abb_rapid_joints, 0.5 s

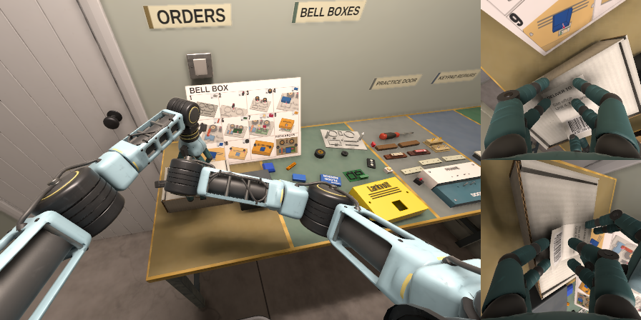R joints 56 4 -71 91 20 -94 72, 521 61 967, 58 1 -82, 82 0 58, 26, tips 18 -24 131, 19 18 131, -19 18 130, -19 -24 131. L joints 75 1 -68 39 63 -90 93, 610 62 953, 3 0 -100, -53 -85 -1, 33, tips 19 25 132, 19 -25 131, -19 -24 131, -19 25 132. Torso joints 751. Base. Head -10 46. Camera 132 -13 1452, 69 -12 -72, -17 -99 0
T_ROB_R: MoveAbsJ [55.5,3.8,-71.2,91.1,20.4,-93.6,71.6], vmax, fine, tool0;
T_ROB_R: g_MoveTo 26.0;
T_ROB_R: Set_thumb [18.4,-24.1,130.5];
T_ROB_R: Set_index [18.6,18.1,131.1];
T_ROB_R: Set_middle [-18.6,18.0,130.5];
T_ROB_R: Set_ring [-18.6,-24.2,130.7];
T_ROB_L: MoveAbsJ [75.3,0.9,-68.3,38.9,63.3,-89.9,93.0], vmax, fine, tool0;
T_ROB_L: g_MoveTo 33.0;
T_ROB_L: Set_thumb [18.6,24.6,131.5];
T_ROB_L: Set_index [18.6,-24.6,131.0];
T_ROB_L: Set_middle [-18.6,-23.8,131.4];
T_ROB_L: Set_ring [-18.6,24.9,131.5];
Set_torso [750.5];
Set_base [0.0,0.0,0.0];
Set_head [-9.7,45.8];

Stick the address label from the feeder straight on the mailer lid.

T_ROB_R: MoveAbsJ [54.5,5.1,-73.9,95.7,15.8,-94.6,74.7], vmax, fine, tool0;
T_ROB_R: g_MoveTo 26.1;
T_ROB_R: Set_thumb [18.4,-22.7,130.7];
T_ROB_R: Set_index [18.6,19.4,130.5];
T_ROB_R: Set_middle [-18.6,19.4,130.5];
T_ROB_R: Set_ring [-18.6,-23.3,130.6];
T_ROB_L: MoveAbsJ [75.0,0.3,-68.6,37.5,63.0,-88.9,92.5], vmax, fine, tool0;
T_ROB_L: g_MoveTo 32.5;
T_ROB_L: Set_thumb [18.6,24.7,130.7];
T_ROB_L: Set_index [18.6,-24.8,130.9];
T_ROB_L: Set_middle [-18.6,-22.5,131.8];
T_ROB_L: Set_ring [-18.6,24.5,131.8];
